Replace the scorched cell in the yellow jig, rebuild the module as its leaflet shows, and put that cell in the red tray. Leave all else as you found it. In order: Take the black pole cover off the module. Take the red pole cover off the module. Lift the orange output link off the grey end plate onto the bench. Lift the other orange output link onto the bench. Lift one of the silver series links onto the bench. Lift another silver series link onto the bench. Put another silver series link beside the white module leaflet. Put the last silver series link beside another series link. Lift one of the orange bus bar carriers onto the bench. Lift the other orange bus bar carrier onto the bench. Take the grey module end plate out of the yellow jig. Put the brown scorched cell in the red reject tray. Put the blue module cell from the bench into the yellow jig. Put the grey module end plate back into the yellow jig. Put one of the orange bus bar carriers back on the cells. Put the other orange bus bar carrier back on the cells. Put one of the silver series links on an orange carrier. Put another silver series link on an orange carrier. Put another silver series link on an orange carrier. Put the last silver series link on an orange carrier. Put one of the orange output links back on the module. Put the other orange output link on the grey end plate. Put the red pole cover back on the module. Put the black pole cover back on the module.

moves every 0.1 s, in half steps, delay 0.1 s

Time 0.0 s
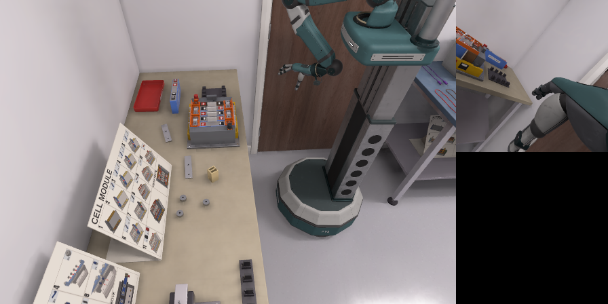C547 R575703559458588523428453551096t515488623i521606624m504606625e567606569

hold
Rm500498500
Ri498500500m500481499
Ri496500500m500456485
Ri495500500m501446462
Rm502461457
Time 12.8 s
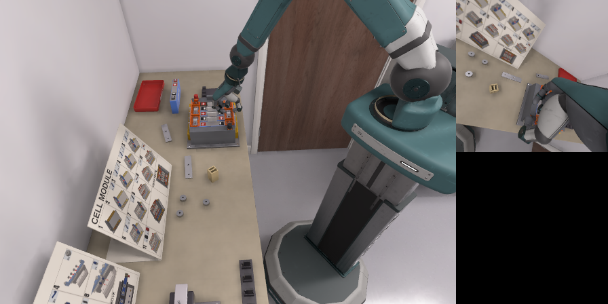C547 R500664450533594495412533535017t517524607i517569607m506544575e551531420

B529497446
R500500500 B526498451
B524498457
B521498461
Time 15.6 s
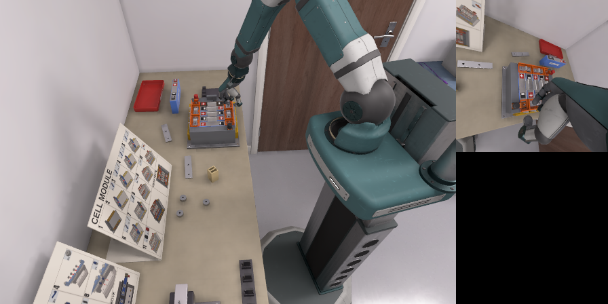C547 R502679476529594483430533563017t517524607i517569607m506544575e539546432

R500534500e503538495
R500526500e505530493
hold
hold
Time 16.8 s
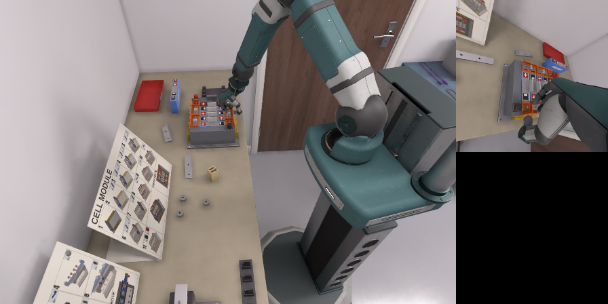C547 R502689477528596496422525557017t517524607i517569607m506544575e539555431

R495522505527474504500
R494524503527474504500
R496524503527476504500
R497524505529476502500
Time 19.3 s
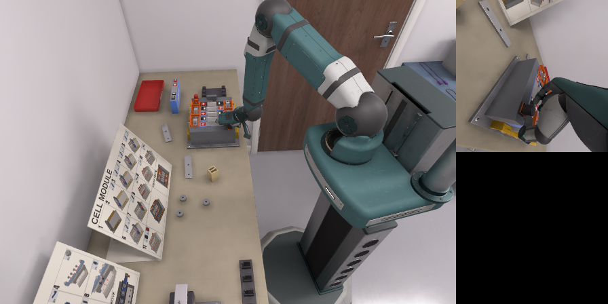C547 R499710482513583554403500524017t517524607i517569607m506544575e529576440

hold
hold
Rt500505499i500495500
hold
Rt500504500
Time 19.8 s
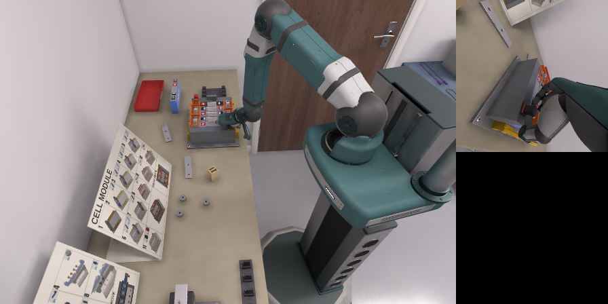C547 R499710482513583554403500524014t517527606i517567608m506544575e529577440

Rt500502500i500495500
Rt500497500i501495500
Ri501495500
Rt500499500i500499500
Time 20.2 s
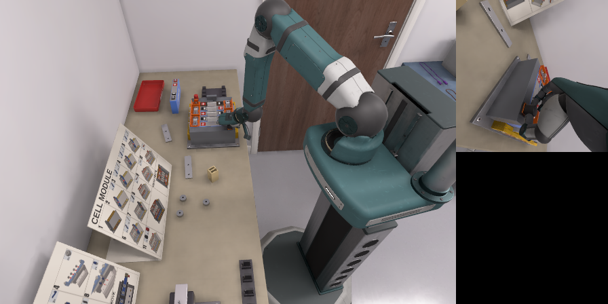C547 R499710482513583554403500524011t517527606i518562608m506544575e529577440

Rt500505499i500498498m500500498
Rt501508498i501495497m500500497
Rt501507498i501494497m500500497
R500500500m500500497
Rt500507497i501492497m500500497
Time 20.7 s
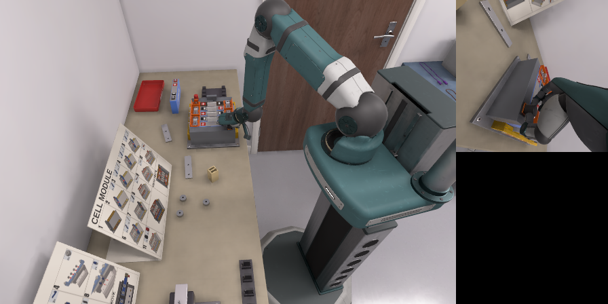C547 R499710482513583554403500524008t518530606i518561607m506544571e529577440

Rm500500497
Rm500500497
Rt501507497i502491496m500500497
Rm500500497
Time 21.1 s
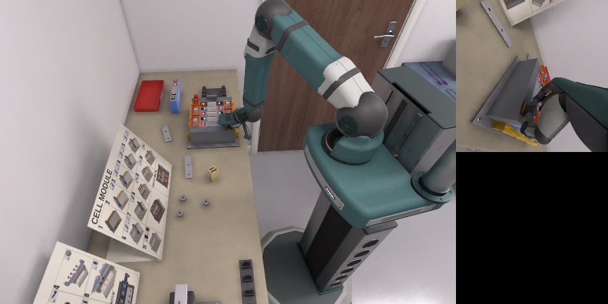C547 R499710482513583554403500524007t517531606i518561608m506544567e529577440

R498496502m500500497
R498490502m500500497
R500482500
R500476500t499507496m500501499
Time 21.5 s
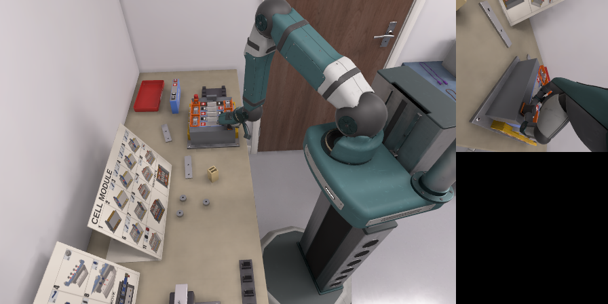C547 R499709482513583554403500524007t519531607i519561608m506544564e529576440

R500474500
R500472500
R500474502
R500480500
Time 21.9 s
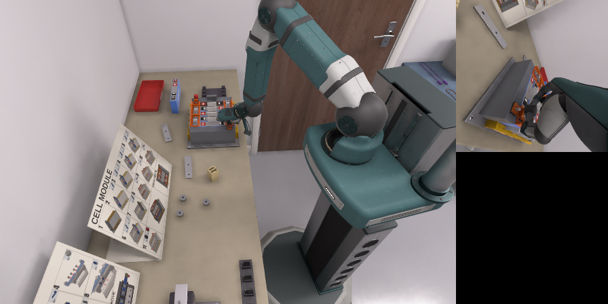C547 R499703482513583554403500524007t518531607i519561608m506545563e531571438

R500488500
hold
hold
hold
hold
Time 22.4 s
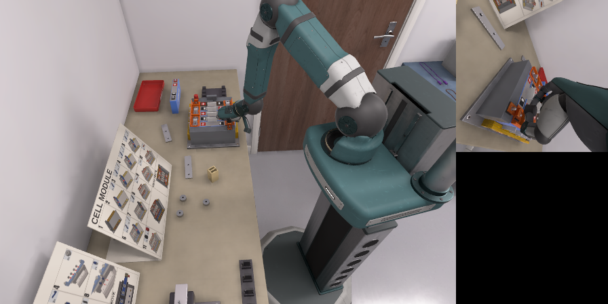C547 R499701482513583554403500524007t518531607i519561608m506545563e531569437

hold
R491496483500496500500t500505497i500493496
R482492462500492500500t500504497i500494497
R470496436500486500500t500502498i501495498
R462504419500480500500i501495498
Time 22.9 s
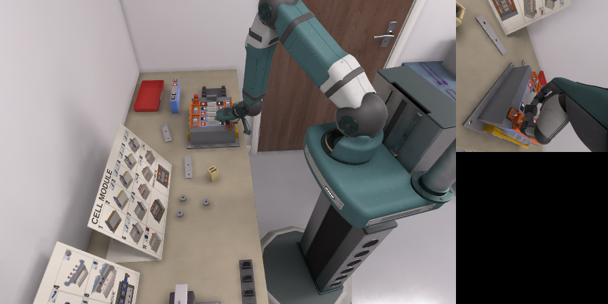C547 R496700477511583554402500520007t518531607i518561608m506545563e530568435

R458512409500478500500t500501499i501496498
R456516406500478500500m500500501
R453518404498476500500t499500499m500500502
R453518404500476500500
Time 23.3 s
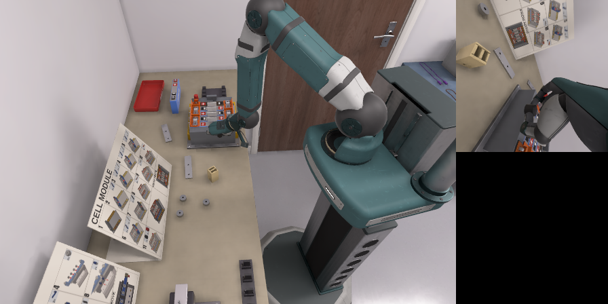C547 R487703458502583555400500504008t518531607i518561608m506545564e522569428

R454518406500474500500i500497499m500499502
R453518404500474500500m500499502
R453520404498474500500t500501499
R456526406498476500500m500500501
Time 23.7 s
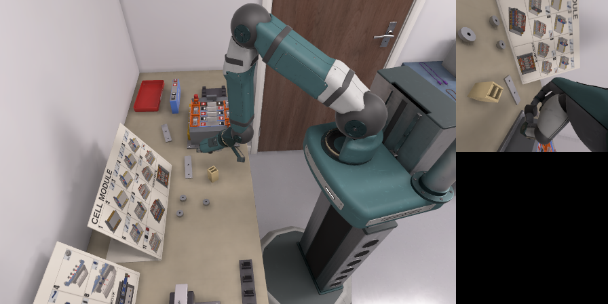C547 R478707438492583555401500485008t517530606i518561608m506544566e513572417

R459542413498478500500m500500501
R464560422500480500500
R470574438500484500500
R478582451500488500500
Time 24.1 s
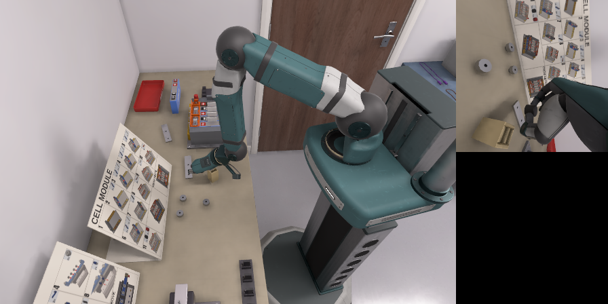C547 R470717421484583553405501470008t517530606i518561608m506544567e504581407

R487572468500492502500
R493558481
R499542490
R499532496
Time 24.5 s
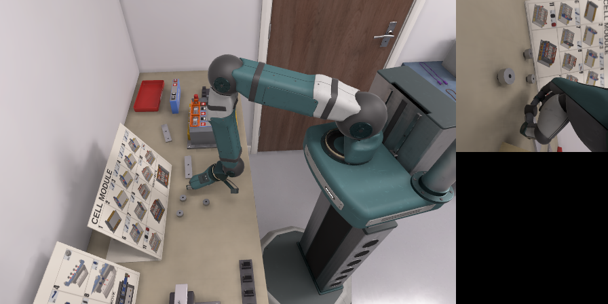C547 R467732416481583552406500465008t517530606i518561608m506544567e498596403

R500522498
R500514498
R500506498500500500500
hold
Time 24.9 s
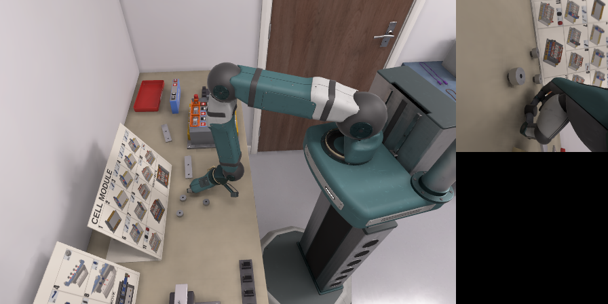C547 R467736416481583552406500465008t517530606i518561608m506544567e498601403

hold
hold
Rt500501500i500499500
Rt500499500i500501500
Rt500496500i500503500
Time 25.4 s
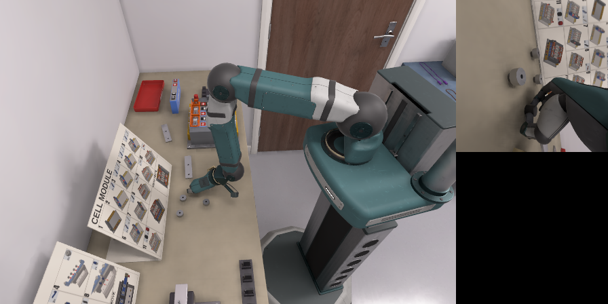C547 R467736415481583552406500465008t517530607i518562609m506544567e498602403

Rt499495500i499505500
Rt499492500i499509499m500500503
Rt499496500i499507499m500500505
Rm500500505
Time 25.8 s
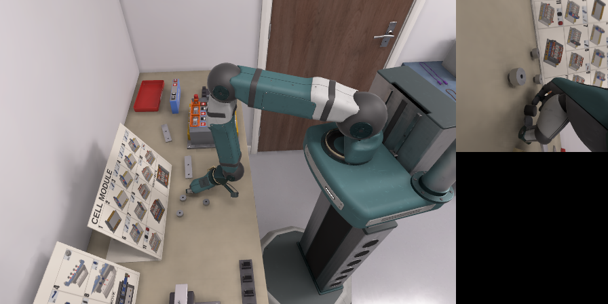C547 R467736415481583552406500465019t517523607i517569608m506544569e498602403

Ri500501500
R500492500m500500502
R500484500
R500478500m500500501
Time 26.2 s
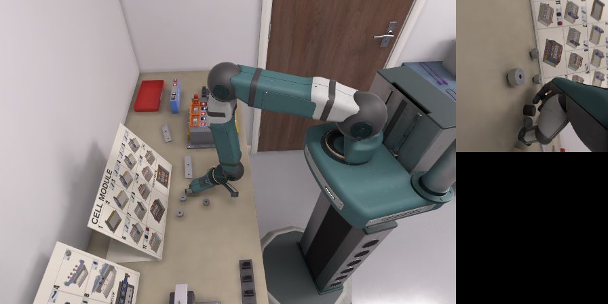C547 R467735415481583552406500465021t516522607i517572608m506543573e498601403

R500476500
R500476500
R500478500
R500484500
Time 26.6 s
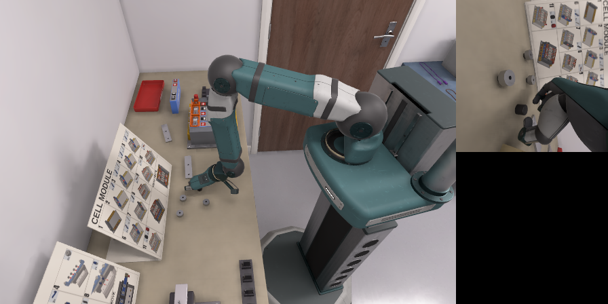C547 R467730415481583552406500465021t516522607i517572608m506544574e498596403

R500490500
R500494500
hold
hold
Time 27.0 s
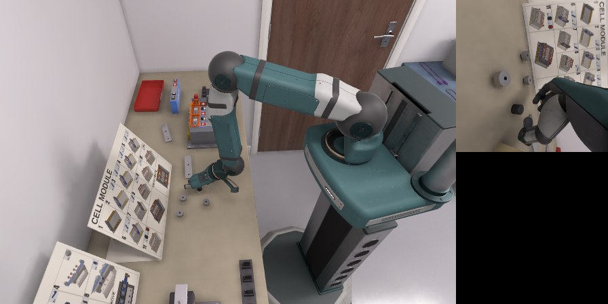C547 R467728415481583552406500465021t516522607i517572608m506544574e499594403

hold
R499478506500502500500t500502500i500498500
R498452516500504500500t501504499i501496499m500500498
R497432535500508500500t500502499i500499499m499500500
R496426555500512500500t501504499i501497499m500500499
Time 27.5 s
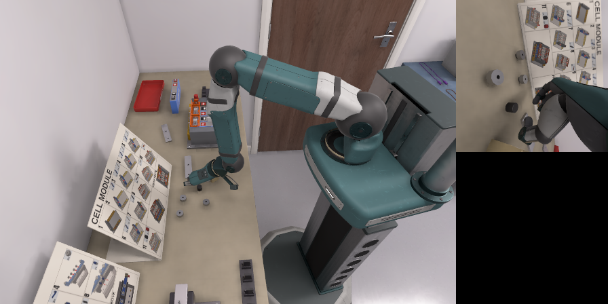C547 R467723417481583552406500466018t516524606i517570607m506544574e500589403

R493436578500516500500t500499500i500499500m500500501
R492452594500520500500t500501500i500497500m501500499
R491466604500520500500t500498501i499502501m500500501
R492476608500520498500
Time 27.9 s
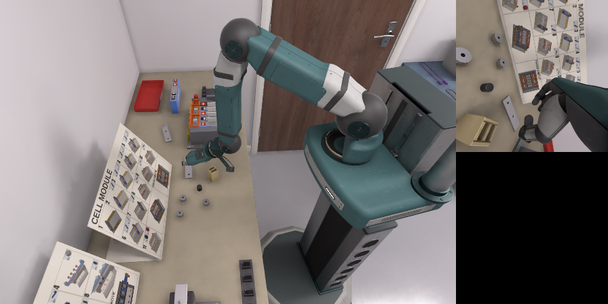C547 R465710432487583554403500477015t517526606i517567607m506543573e507576410

R490480611502520500500
R492480610502518500500
R492480610502518500500
R492482610500518500500
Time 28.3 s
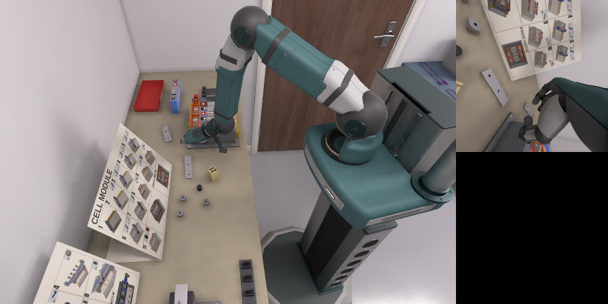C547 R463705457496583555400500493017t517524607i517570608m506543574e515574422

R492486610500516500500
R492490608502514500500
R492494608502514500500
R492496610500514500500
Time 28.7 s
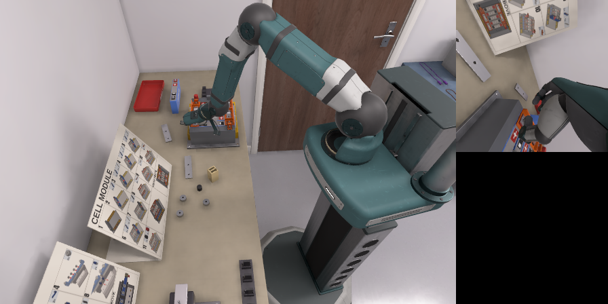C547 R461702478502583555400500503017t517524607i517570608m506543574e518576428

R492500610500514500500
R492500610502512502500
R492500608502512502500
R492498608502510500500
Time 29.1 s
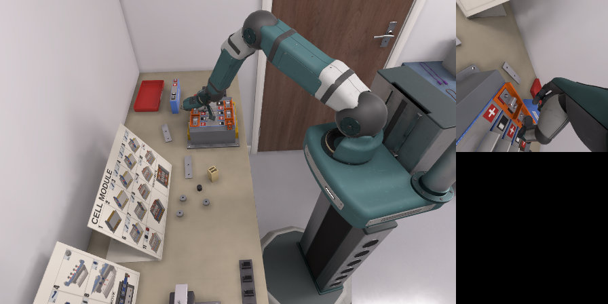C547 R460702501508583555401501513017t517524607i517570608m506543574e521584437

R492498606502510500500
R491500604502510502500
R493500588502508502500
R494500570502506500500
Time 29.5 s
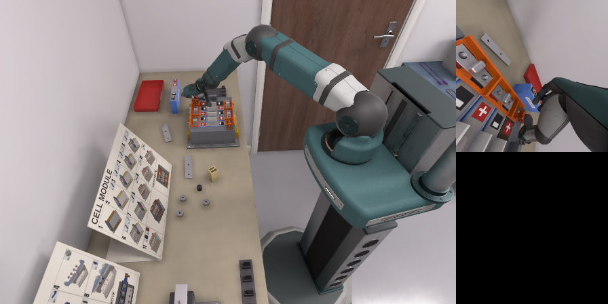C547 R458702524512583554402500521017t517524607i517570608m506543574e524597444

R495506547
R496514529
R498514512500502502500
R499512504
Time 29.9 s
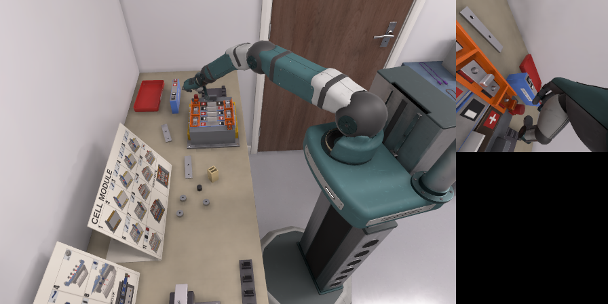C547 R457703536514583554403501524017t517524607i517570608m506543574e525609446

R500508500
hold
hold
hold
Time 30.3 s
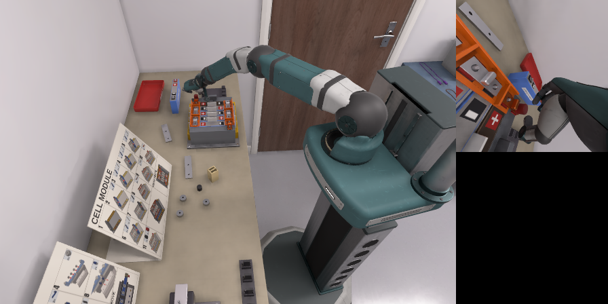C547 R457705536514583554403500525017t517524607i517570608m506543574e525612446

hold
R500508498
R500518498502498500500
R500522498
R500520498
R500514500
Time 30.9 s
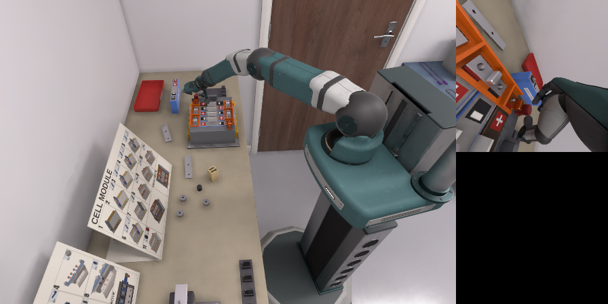C547 R457708536514582555403500524017t517524607i517570608m506543574e525614446

R500510500
hold
hold
hold
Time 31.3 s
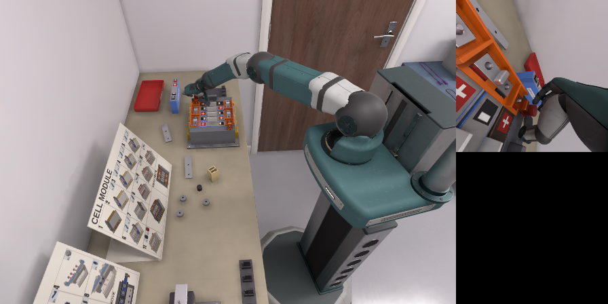C547 R457710536514582555403500524017t517524607i517570608m506543574e525617446

hold
Rt501505500i501495500
hold
Ri500495500
Rt499498500i500495500
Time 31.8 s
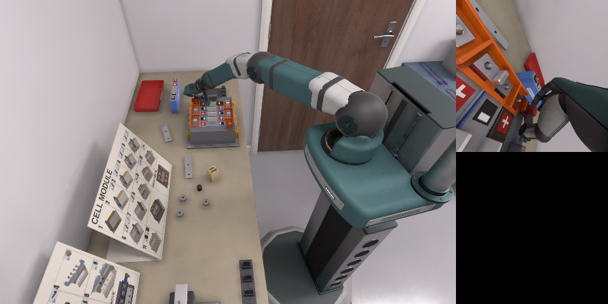C547 R457710536513582555403500524012t518528607i518566608m506543574e525617446

Rt499497500i500495500
Ri501495500
Ri501495500
Rt500502499i500499499
Rt501505498i501497497m500500498
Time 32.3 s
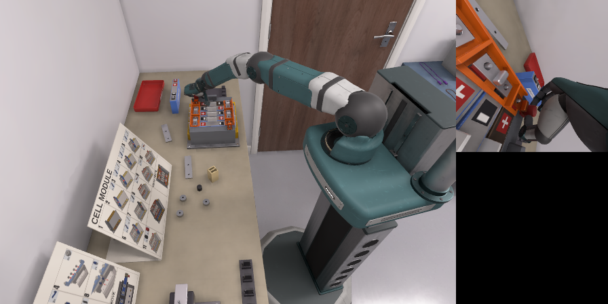C547 R457710536513582555403500524011t517526607i518560608m506543574e525617446

Rt501507497i501494496m500500497
Rt501506498m500500497
Rt500506498i501492497m500500497
Rm500500497
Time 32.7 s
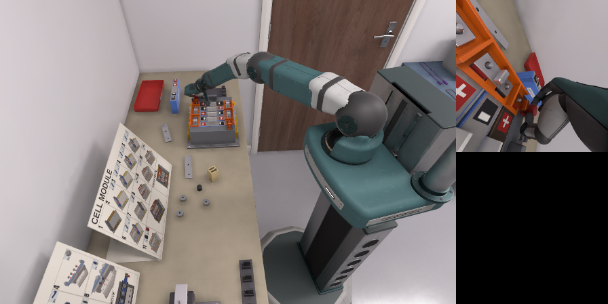C547 R457710536514582555403500524007t518530606i518561607m506544571e525617446

Ri501491496m500500497
Rt501506497i502490495m500500497
Rm500500497
R500498500m500500497
R500492500t500506497m500500497
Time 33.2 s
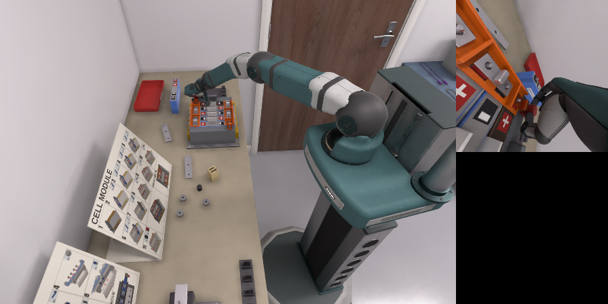C547 R457710536513582555403500524007t518531606i518561608m506544566e525617446

R500486500
R500478500m500501498
R500472500
R498466500
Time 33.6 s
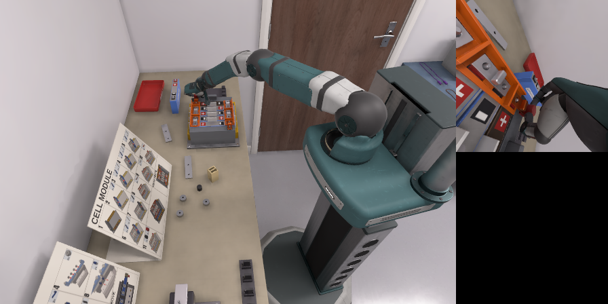C547 R457709536514582555403500524007t518531607i519561608m506544563e525614446

R500474498
R500478500
R502484500
hold
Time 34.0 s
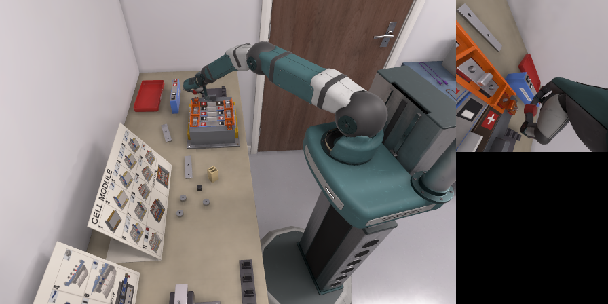C547 R457702536513582555403500524007t518531607i519561608m506545563e525608446

R500498500
hold
hold
hold
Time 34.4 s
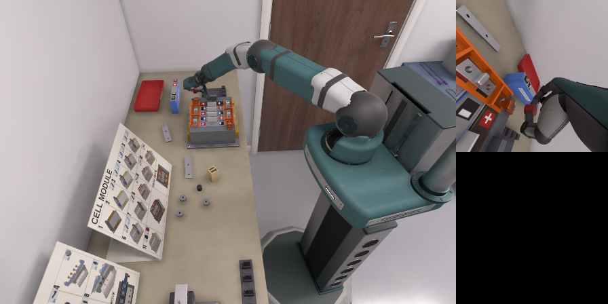C547 R457701536513582555403500524007t518531607i519561608m506545563e525607446

R499496478500498500500t500505497i501491496
R499492452500496500500t500503497i501493496
R497490424500492500500t499502498i500494497
R495496402500490500500t499501498
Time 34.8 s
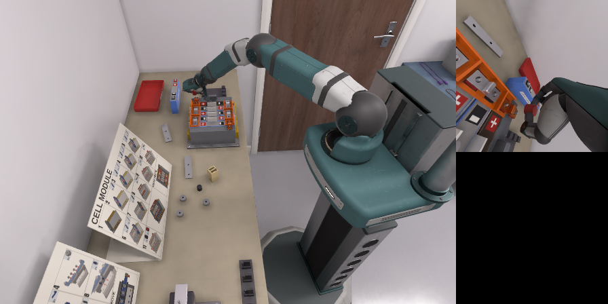C547 R456700529512582555402500522007t518531607i518561608m506545563e524602445

R496500391498488500500t499500499i501495498
R496500389498488498500m500500501
R496500389498486498500i501496498m500500502
R496500389500486500500
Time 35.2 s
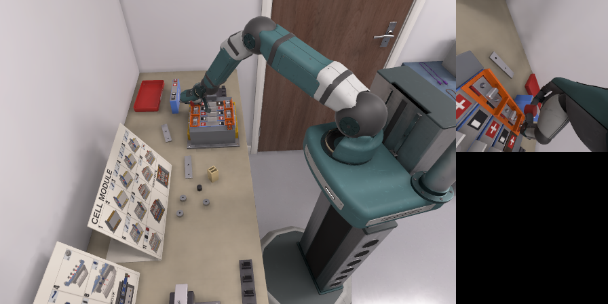C547 R456700506507582556401500513008t517529607i518561608m506545563e521588438

R495502387500486500500m500500502
R493502388498486500500i500497499m500500502
R494502390498484498500t499500499
R493506388500484498500m500499502
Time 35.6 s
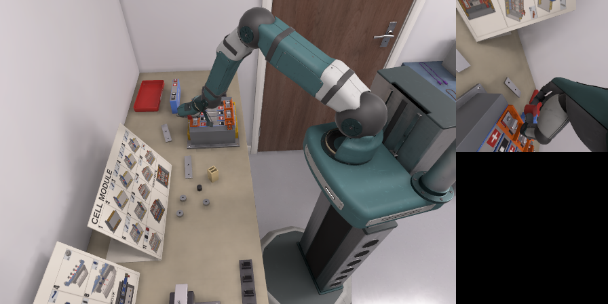C547 R455700483501582557400500502008t517529607i518561608m506545566e518579430

R494512390500482500500
R494520390498482500500t500501499
R494526392498482500500
R494530392498482500500
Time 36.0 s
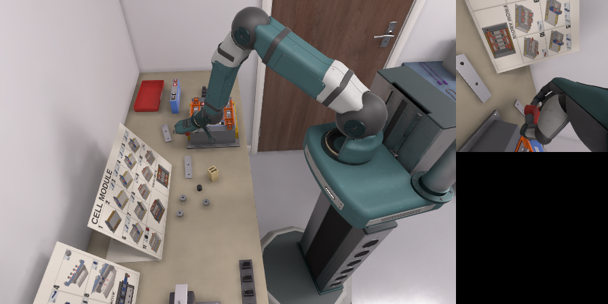C547 R454703460494582556401500489009t517529606i518561608m506543567e513575421

R494532392500480500500
R494532392500480500500
R497538395500480498500
R495546400498480500500
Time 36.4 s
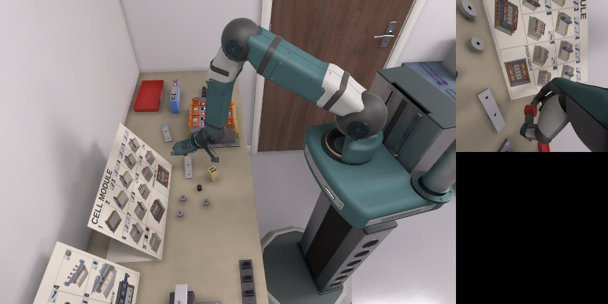C547 R453710437486582555403500475009t517529606i518561608m506543567e507578412

R496566416498484500500
R496582434498488500500
R498580458500492500500
R499566478
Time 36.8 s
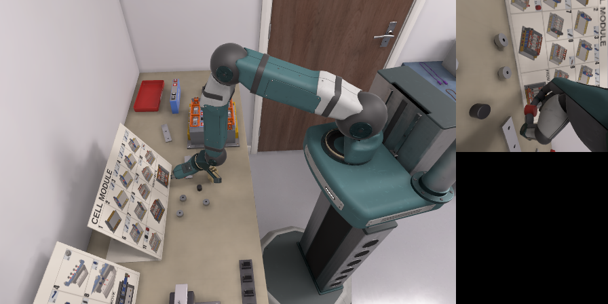C547 R452725421481583553406500465009t517529606i518561608m506543567e500589404

R500548488500498500500
R499536494
R498524498
R500516498
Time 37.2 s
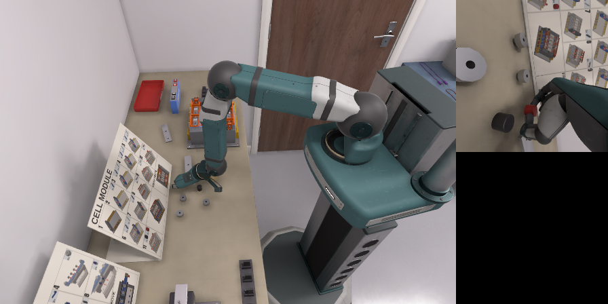C547 R452734420480583552407500464009t517529606i518561608m506543567e498600403

R500506500
hold
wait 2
Ri500498500
Rt500499500i500499500
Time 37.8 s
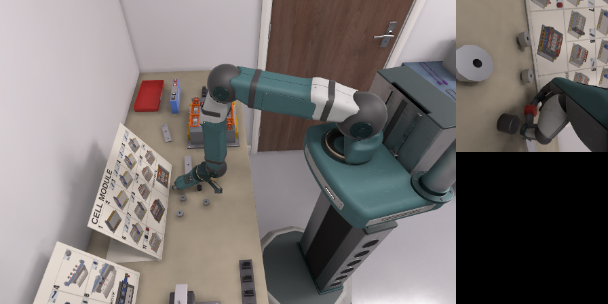C547 R452736420480583552407500464009t517529606i518561608m506543567e497602403

Rt500498501i500502500
Rt500495500i500504499
Rt499492500i499511499m500500502
Rt500494499m500500504
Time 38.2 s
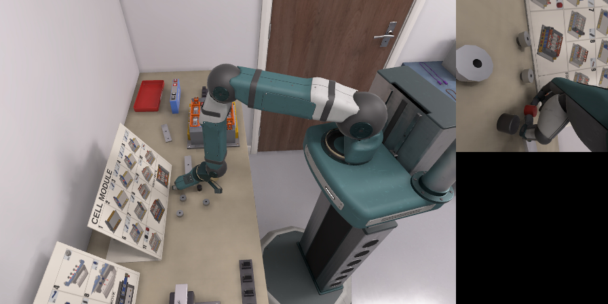C547 R452736420480583552407500464012t517526607i518563608m506544567e497602403

Rt500499500i499506500m500500505
Ri500501500m500500504
R500496500m500500503
R500490500
